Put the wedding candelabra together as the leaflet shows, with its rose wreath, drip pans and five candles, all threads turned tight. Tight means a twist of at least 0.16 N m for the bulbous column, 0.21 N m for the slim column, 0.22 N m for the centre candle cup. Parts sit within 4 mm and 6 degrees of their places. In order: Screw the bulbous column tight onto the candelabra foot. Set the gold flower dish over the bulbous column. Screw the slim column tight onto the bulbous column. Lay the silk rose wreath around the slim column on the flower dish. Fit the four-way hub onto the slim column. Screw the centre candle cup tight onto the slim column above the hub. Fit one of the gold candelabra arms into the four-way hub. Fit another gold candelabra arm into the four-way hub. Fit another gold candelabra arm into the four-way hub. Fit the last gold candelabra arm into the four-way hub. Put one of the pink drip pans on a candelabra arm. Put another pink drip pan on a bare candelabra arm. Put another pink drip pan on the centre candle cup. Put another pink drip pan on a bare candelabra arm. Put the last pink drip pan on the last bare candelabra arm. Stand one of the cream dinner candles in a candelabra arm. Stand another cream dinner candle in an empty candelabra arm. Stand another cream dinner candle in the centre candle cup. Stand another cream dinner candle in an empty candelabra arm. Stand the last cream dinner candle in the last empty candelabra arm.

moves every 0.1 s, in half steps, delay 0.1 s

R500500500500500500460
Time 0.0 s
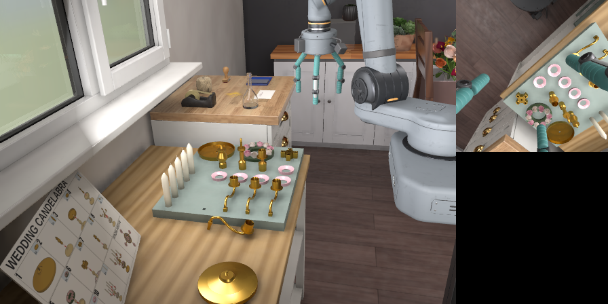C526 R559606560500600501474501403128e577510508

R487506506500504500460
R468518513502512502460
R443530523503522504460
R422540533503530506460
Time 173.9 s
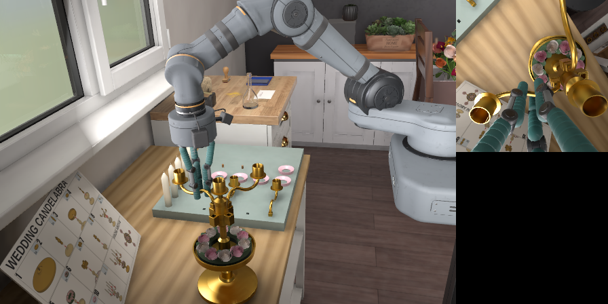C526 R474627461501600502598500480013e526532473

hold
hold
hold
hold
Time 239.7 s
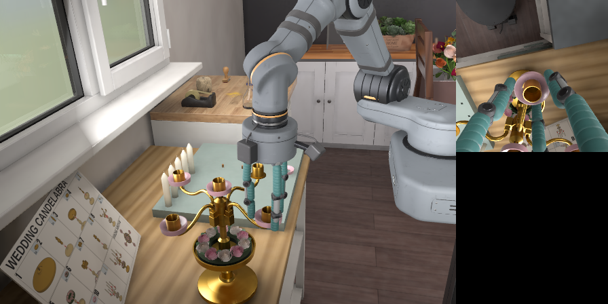C526 R510622426496600501527502404054e552524462

hold
hold
hold
hold
R500488500
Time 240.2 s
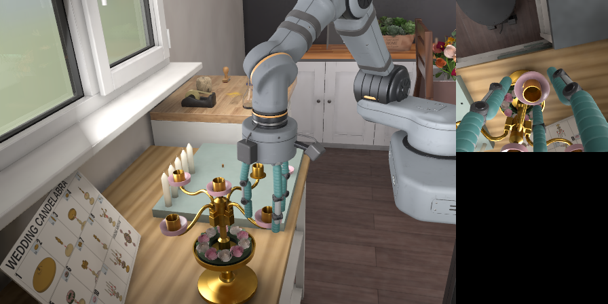C526 R510622426496600501527502404066e552524462

R500466500
R503446508
R509434521
R520452549500502500500
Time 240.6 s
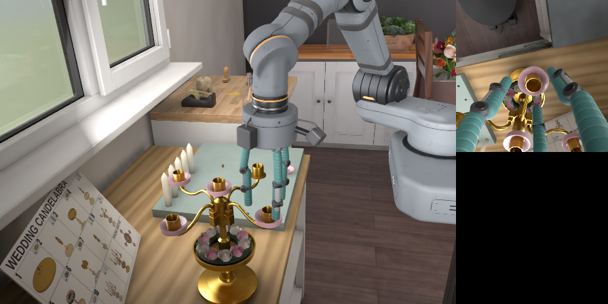C526 R511613428496600501527502404066e554521464

R531494584500504498500
R539526607500504498500
R542534613500504498500
R542532611e548492559
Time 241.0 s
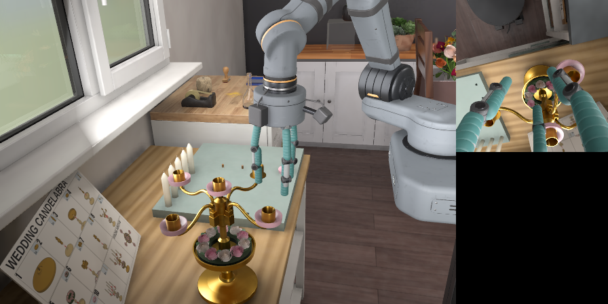C526 R518613446496600501524502403066e563516476

R541532609502504498500e547496553
R541534609
R538534609500504498500
R534534612500506498500
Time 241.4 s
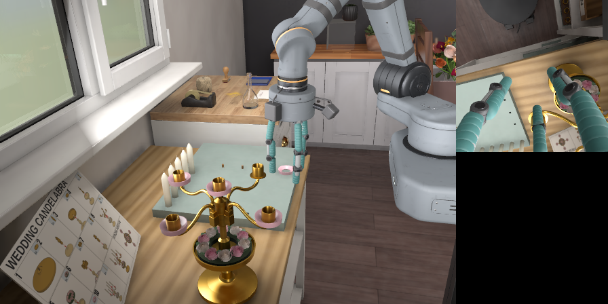C526 R527620471497600501522502402066e573514488

R532532612
R530532613500504498500
R524534614
R518534615502504500500
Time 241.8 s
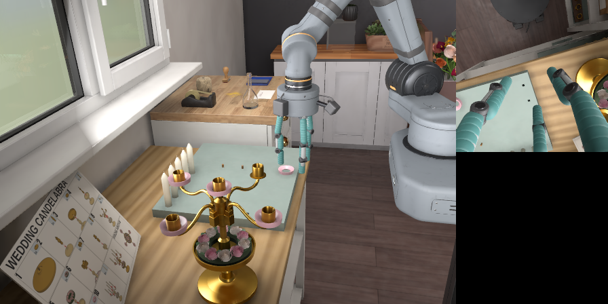C526 R534628496498600500519500402066e579514498

R516534615502506500500
R510534616
R506534616502504500500e489528556
R502534617e485534561
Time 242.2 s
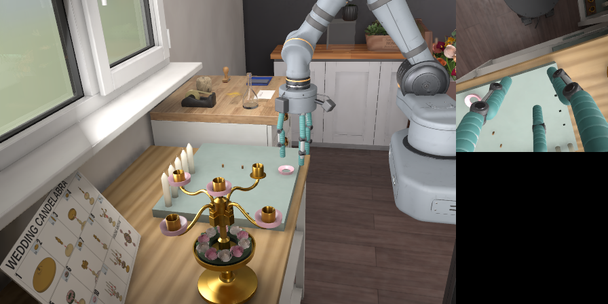C526 R537635521498600499516500401066e577517510

R498534618502504500500e482538566
R494532616502504500500e478542568
R494534616502504500500
R494534618502504500500
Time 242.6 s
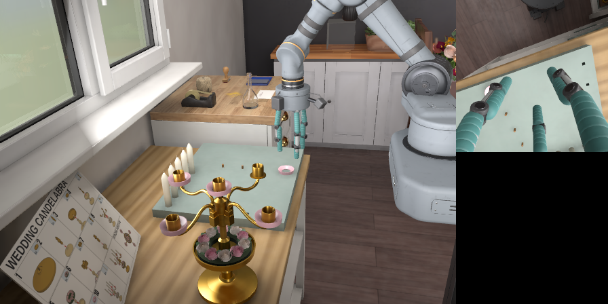C526 R538643547500600499513499401066e574526524

R492534619504504499500
R491542613504504499500
R492558603502504502500
R494574576
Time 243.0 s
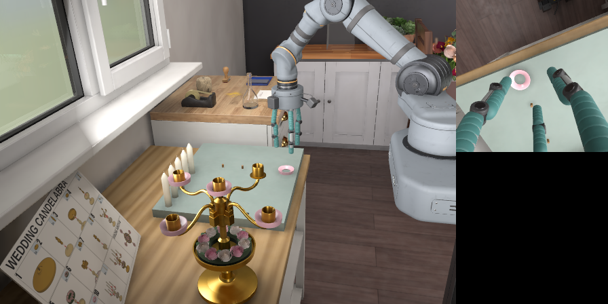C526 R537652572501600499510499401066e570537540

R496584537
R495576509
R494556499
R494532499
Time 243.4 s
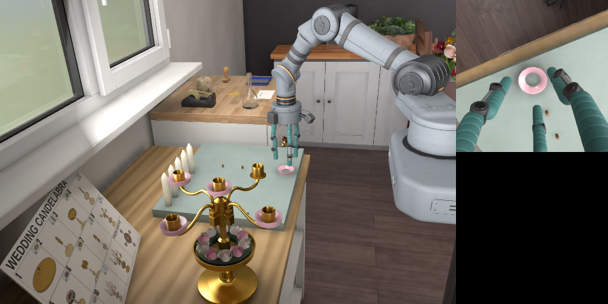C526 R537668579500600499510499400066e566551550

R496512499502500500500
R498502498
hold
hold
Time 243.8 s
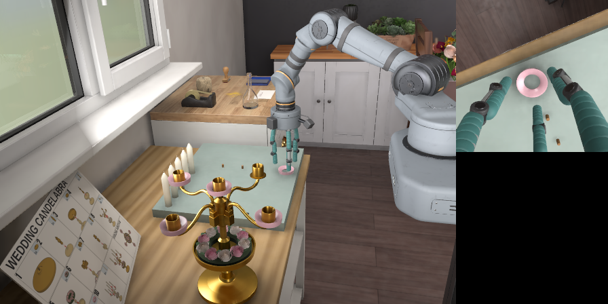C526 R537671579500600500510500400066e564554550

R500514500
R500528500
R498530500
R498522500
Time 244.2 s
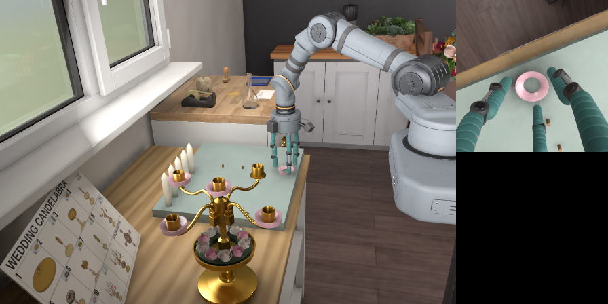C526 R537675579500600500510500400066e563556551

R500512500e504512499
hold
hold
hold
